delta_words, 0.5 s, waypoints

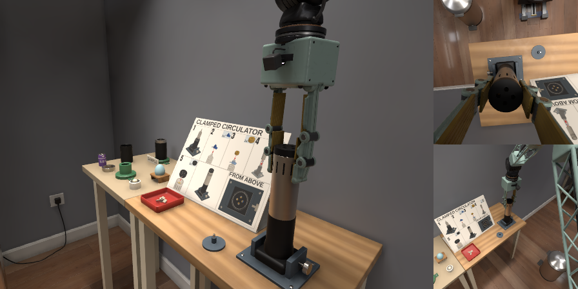R 152 159 490, 0 100 0, -50 0 86, 57. Camera 395, 1 23 97, 100 -3 0

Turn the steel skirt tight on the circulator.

R up 2 cw 1 open 11
